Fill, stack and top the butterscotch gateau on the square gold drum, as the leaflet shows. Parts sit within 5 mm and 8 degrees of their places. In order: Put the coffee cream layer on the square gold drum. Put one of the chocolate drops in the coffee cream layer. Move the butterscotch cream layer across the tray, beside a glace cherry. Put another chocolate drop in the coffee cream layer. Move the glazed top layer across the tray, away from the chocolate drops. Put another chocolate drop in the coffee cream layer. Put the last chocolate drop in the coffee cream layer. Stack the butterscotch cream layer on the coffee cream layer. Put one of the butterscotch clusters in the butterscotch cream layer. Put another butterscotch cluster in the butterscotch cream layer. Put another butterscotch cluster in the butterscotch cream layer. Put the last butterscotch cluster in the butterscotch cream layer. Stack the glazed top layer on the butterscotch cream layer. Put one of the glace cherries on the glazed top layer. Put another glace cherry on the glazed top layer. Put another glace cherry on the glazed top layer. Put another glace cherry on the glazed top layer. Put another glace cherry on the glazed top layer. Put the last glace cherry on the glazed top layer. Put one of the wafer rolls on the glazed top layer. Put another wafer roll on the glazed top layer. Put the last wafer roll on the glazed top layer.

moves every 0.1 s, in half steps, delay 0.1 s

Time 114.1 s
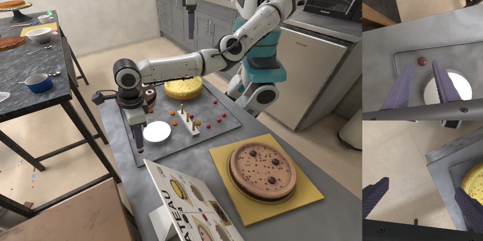C546 R513583501500600500492500400128e524529574 L458620346489599496457499590037e535556378

L498510498
L499522496
L496532497
L496538497
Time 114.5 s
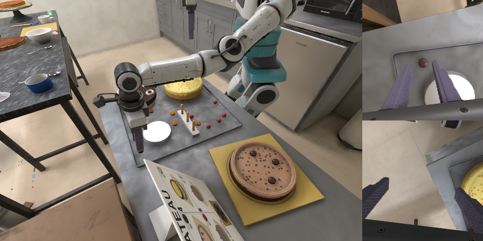C546 R513583501500600500492500400128e524529574 L458625345489599496457499590037e534557380

L496534497498500500500
L498528498
L498522500
L500518498
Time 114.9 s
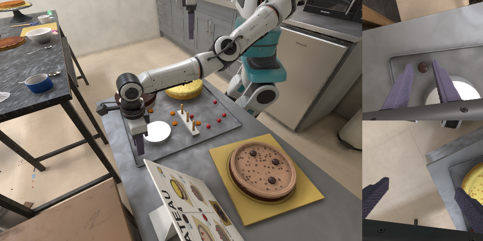C546 R513583501500600500492500400128e524529574 L457631345489599495457500590037e532558382

L500510500
hold
hold
L500500500500500500480
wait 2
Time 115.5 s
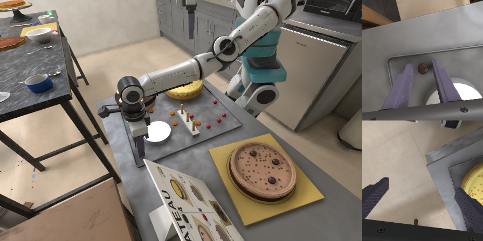C546 R513583501500600500492500400128e524529574 L458632345489599495457500590037e531558382

hold
hold
hold
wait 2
L500484500
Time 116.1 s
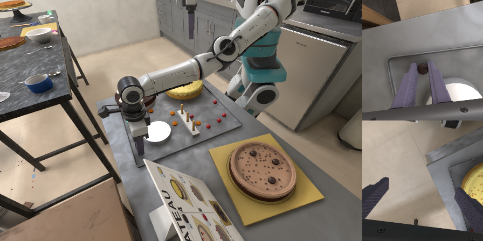C546 R513583501500600500492500400128e524529574 L457632345489599495457500590020e531558382

L500466500
L500460500
L500464500
L500478500
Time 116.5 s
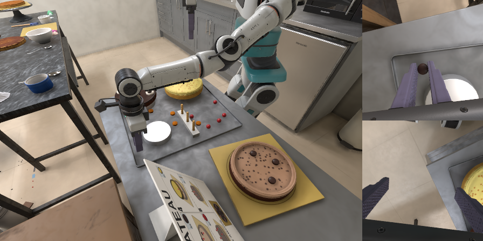C546 R513583501500600500492500400128e524529574 L457624345489599494457500590020e533557380

hold
hold
hold
L513498496
L532498490
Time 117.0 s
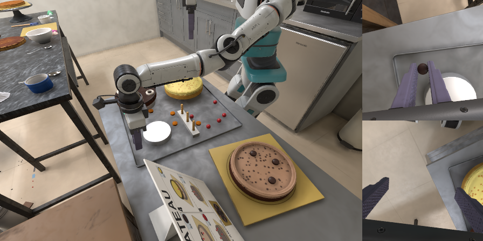C546 R513583501500600500492500400128e524529574 L458623345489599495457500590020e535557379

L561496481
L587494474e601522434
L603492470e615504432
L612492468
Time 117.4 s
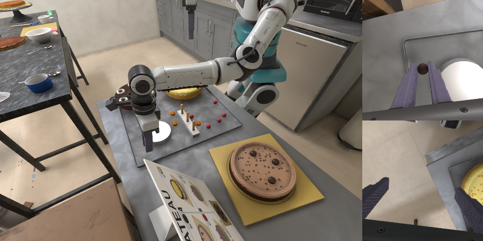C546 R513583501500600500492500400128e524529574 L473622340489599494457501590020e555561365

L610490467e618424438
L605490471e602374450
L605490475504502499500e579340473
L603490474e553340498
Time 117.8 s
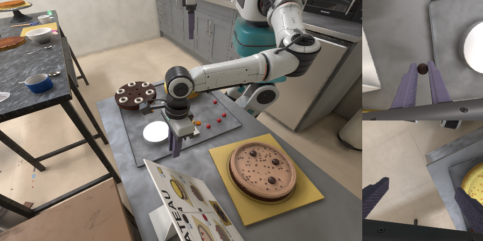C546 R513583501500600500492500400128e524529574 L497621333489599494458501591020e578535354

L606490469
L612490464502498500500
L614488464
L614488464
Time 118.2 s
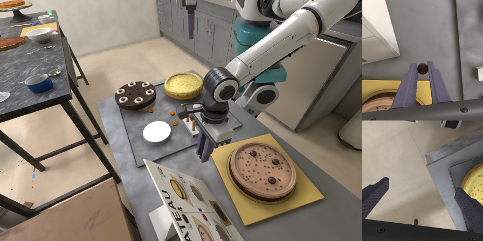C546 R513583501500600500492500400128e524529574 L521619326488599495458500591020e588511358

L610492467
L601494470
L580494477
L553496485
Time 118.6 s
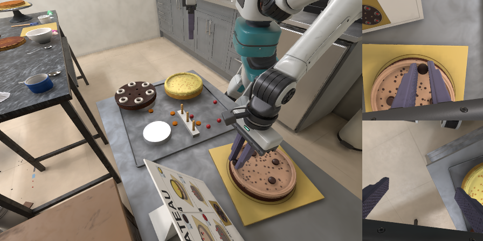C546 R513583501500600500492500400128e524529574 L544617319488599495458499591020e599504361

L527498494
hold
hold
L500502498
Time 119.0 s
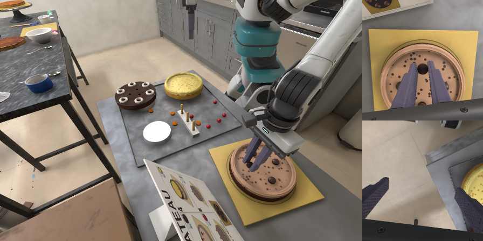C546 R513583501500600500492500400128e524529574 L549616318489599495458499591020e600503362

L500512498
L500520500
L502524500
L502524498500498500500
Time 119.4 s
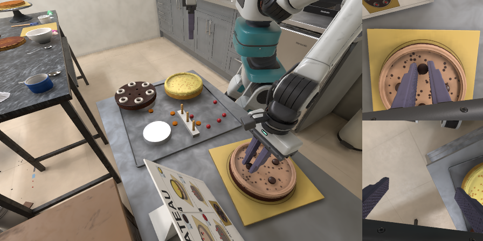C546 R513583501500600500492500400128e524529574 L549620318489599495458499591020e599505361

L500522498
L498518500500500500515
L500510500
hold
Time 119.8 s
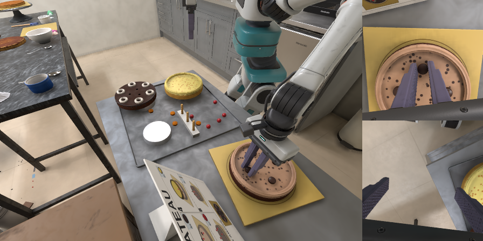C546 R513583501500600500492500400128e524529574 L549624317489599496457499590020e598507360

hold
hold
hold
hold
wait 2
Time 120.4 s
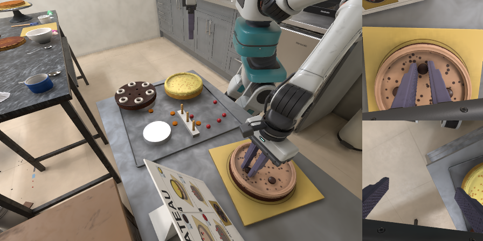C546 R513583501500600500492500400128e524529574 L549624317489599495457499590024e598507360

hold
hold
hold
L500484500
L497468508500500498507
